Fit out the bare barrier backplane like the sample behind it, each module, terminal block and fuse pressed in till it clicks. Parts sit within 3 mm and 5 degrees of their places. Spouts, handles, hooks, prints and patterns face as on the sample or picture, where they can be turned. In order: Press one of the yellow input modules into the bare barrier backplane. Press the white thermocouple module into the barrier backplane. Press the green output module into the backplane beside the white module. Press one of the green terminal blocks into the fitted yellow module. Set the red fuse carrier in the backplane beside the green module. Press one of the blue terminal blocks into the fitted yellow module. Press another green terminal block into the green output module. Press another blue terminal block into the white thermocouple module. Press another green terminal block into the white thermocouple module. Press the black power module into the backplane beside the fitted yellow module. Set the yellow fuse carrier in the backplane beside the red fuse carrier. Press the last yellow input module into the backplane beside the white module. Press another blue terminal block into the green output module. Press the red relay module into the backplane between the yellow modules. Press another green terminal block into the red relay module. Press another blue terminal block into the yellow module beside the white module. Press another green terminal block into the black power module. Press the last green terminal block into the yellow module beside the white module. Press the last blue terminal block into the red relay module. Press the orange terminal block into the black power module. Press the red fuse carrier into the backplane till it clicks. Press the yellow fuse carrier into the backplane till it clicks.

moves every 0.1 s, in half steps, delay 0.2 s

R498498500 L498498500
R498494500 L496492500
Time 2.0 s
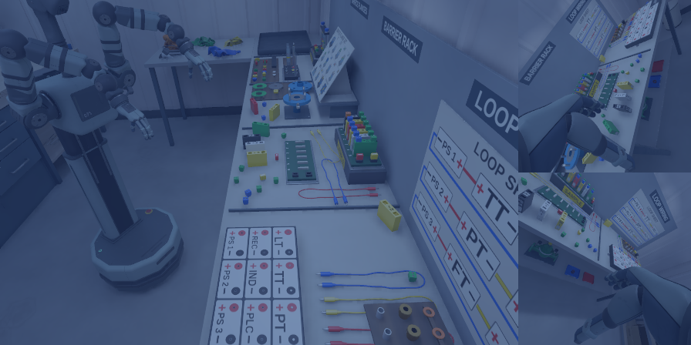C537 R381639510499600500585501448081t513490603i518589604m503590605r489590602e301555510 L425620595500600499415500552081t513510603i518411604m503411605r489410602e341550597

R496480500e502482500 L496480500e502482500
R496462500e502464498 L496462500e504464498
R496452500e502456498 L496452500e504456498
R496456500e502458500 L496454500e504458500
R498462500e506460500 L498462500e506460500
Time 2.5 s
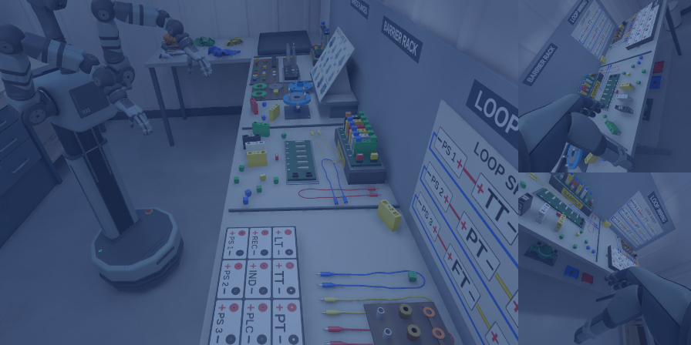C537 R381632510499600500585501448081t513490603i518589604m503590605r489590602e300548510 L425613595500600499415500552081t513510603i518411604m503411605r489410602e341544598

R498478500e508474498 L498478500e506472498
hold
L498498500
hold
hold
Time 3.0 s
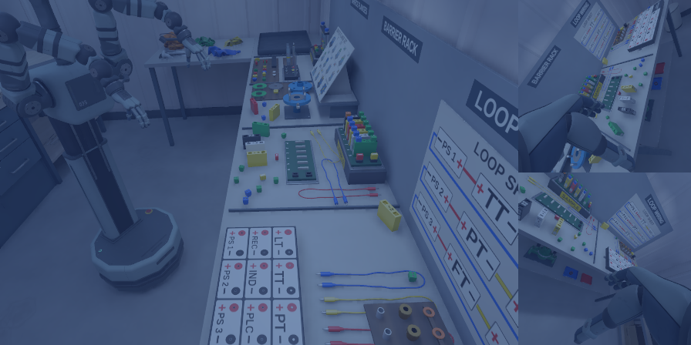C537 R381627510499600500585501448081t513490603i518589604m503590605r489590602e301542510 L425608595500600499415500552081t513510603i518411604m503411605r489410602e342538597

hold
Lm500501500
Li498500500m500513500r500507501
R498498500 Li497500500m500540488r500532497
Li496500500m501546471r501553476
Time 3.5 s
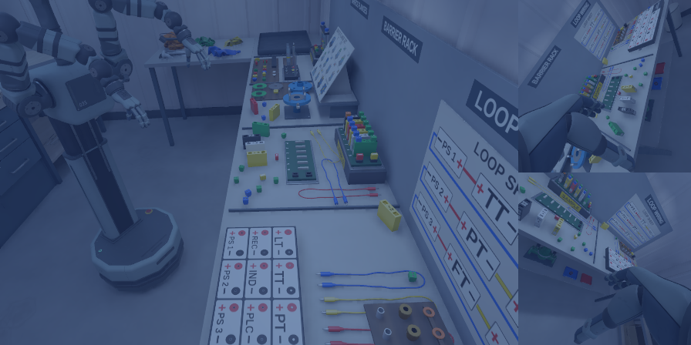C537 R381627510499600500585501448081t513490603i518589604m503590605r489590602e301542510 L425608595500600499415500552081t513510603i517411604m503414605r490411602e341538597

Li497500500m502536460r502546460
Lm502516469r501523459
Li499500500r501505475
hold
hold
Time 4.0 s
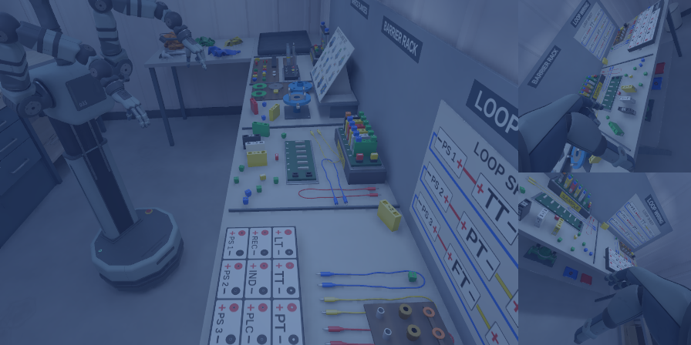C537 R381627510499600500585501448081t513490603i518589604m503590605r489590602e301542510 L425608595500600499415500552061t513511603i513411604m505463564r491466559e341538597

Rm500499500 Lr500500499
Ri498500500m500487500r500493501 Lr500500499
Ri497500500m500460488r500468497
Ri496500500m501454471r501447475
Ri497500500m502464460r502455458
Rm502484469r502477462
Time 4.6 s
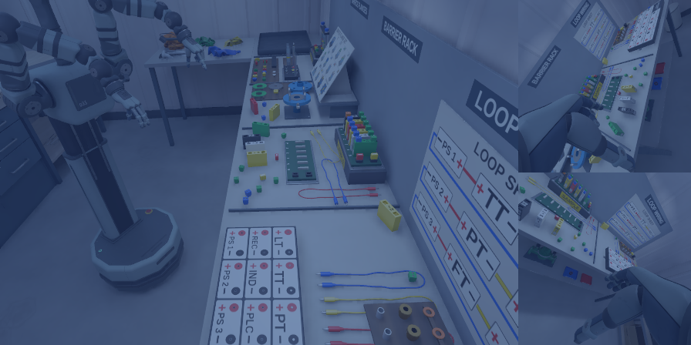C537 R381627510499600500585501448073t513490603i516589604m503562600r489569602e301542510 L425608595500600499415500552061t513511603i513411604m505464563r492466556e341538597

Ri499500500r501495479
hold
Rr500500495
Rm500500499r500500496 B501500501
B506499504
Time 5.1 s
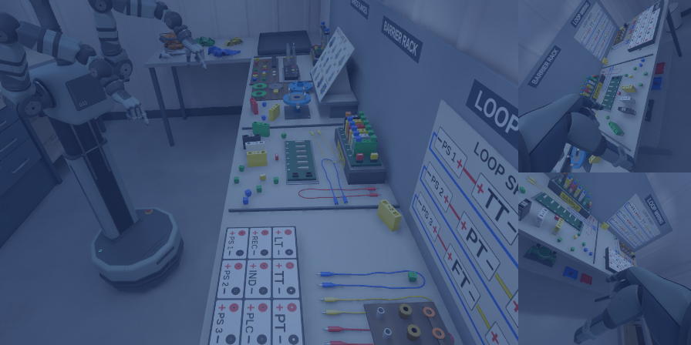C537 R381627510499600500585501448060t513490603i513589604m505536563r492533559e301542510 L425608595500600499415500552061t513511603i513411604m505464563r492466555e341538597

B512497508
B518495512
B524494516
B530493519
B536492523
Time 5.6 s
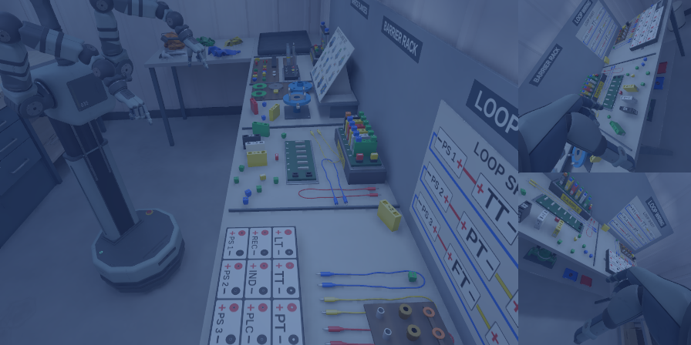C537 R385627510499600500586500450061t513489603i513589604m505536562r492533556e306543507 L427607595500600499414500550061t513511603i513411604m505464563r492466555e345538595

B541491526
B544490529
B548489532
B552488534
B554488535
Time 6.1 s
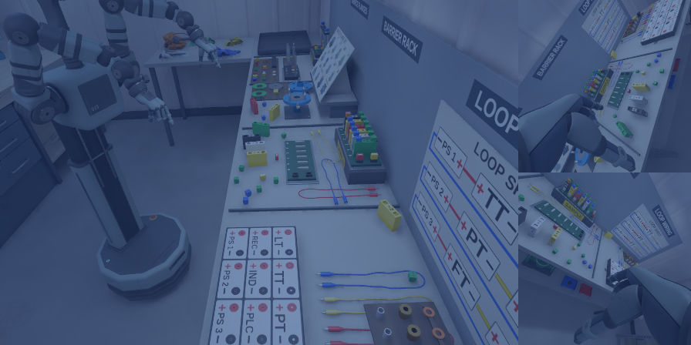C537 R409627504499600500591501459061t513489603i513589604m505536562r492533556e333543492 L443608593500600499409500541061t513511603i513411604m505464563r492466555e362538585

B556488536
B557488538
B558487538
B558487538
B557488537
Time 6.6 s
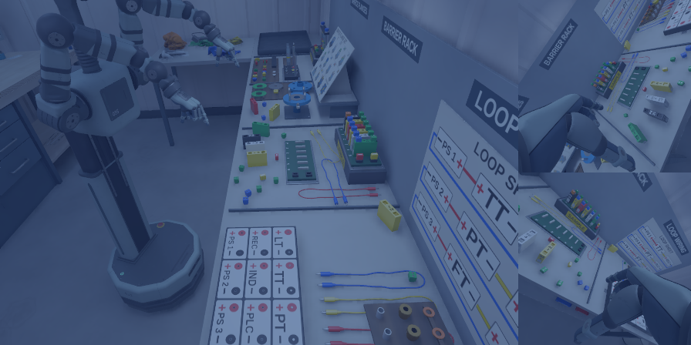C537 R438627501499600500595501470061t513489603i513589604m505536562r492533556e361542481 L460608594500600499405500530061t513511603i513411604m505464563r492466555e379538576

B555488536
B554488535
B550489533
B547490531
B543490528
